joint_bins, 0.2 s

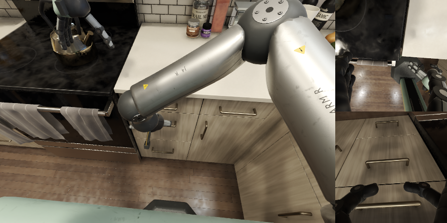R joints 108 -12 -116 105 -70 -18 117, 477 92 30, 50 1 -87, -1 100 0, 40, tips 0 -30 130, 23 100 131, 0 28 131, -23 103 129. L joints 140 25 -140 73 -84 48 -150, 593 314 314, 0 0 -100, 0 -100 0, 126, tips 0 76 145, 23 -74 147, 0 -74 147, -23 -74 147. Torso joints 629. Camera 129 8 573, 61 5 -79, 8 -100 0

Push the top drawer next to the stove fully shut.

133 125 137 143 117 131 145 81 128 128 127 128 128 128 128 128 128 128 128 128 128 128 128 127 128 128 128 255 128 128 128 128 128 128 128 128 128 128 128 128 128
